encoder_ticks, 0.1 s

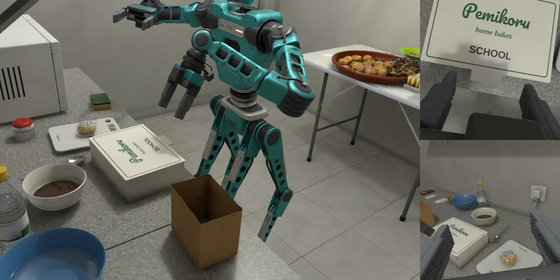R joints 59 70 -46 141 40 -34 -136, 438 -119 336, 76 65 -7, 65 -75 13, 94. L joints 63 55 -49 121 -121 97 -126, 483 247 173, 51 2 -86, 4 -100 0, 80. Torso joints 212. Camera 975 1134 647, -51 -71 -49, -83 56 5
2725,2846,1524,3657,2509,1656,503,94,2766,2674,1490,3424,670,3150,619,80,212

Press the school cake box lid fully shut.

2725,2846,1524,3657,2509,1655,503,94,2766,2689,1499,3453,675,3153,634,94,212
